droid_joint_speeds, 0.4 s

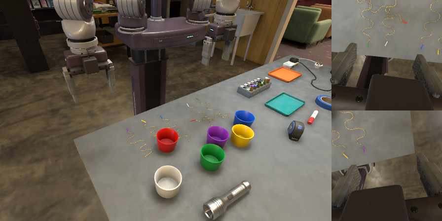R joints 40 23 28 88 0 41 -40, 376 -458 239, 0 0 -100, 0 -100 0, 94. L joints -30 24 16 96 0 44 30, 414 -15 274, 0 0 -100, 0 -100 0, 94. Torso joints 821. Camera 866 -534 524, -66 45 -60, 53 84 4

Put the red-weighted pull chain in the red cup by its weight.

[-0.05, -0.03, 0.03, 0.05, 0.00, -0.04, -0.04, 0.40, 0.04, -0.01, 0.00, 0.01, 0.00, 0.00, -0.04, 0.00, 0.000]
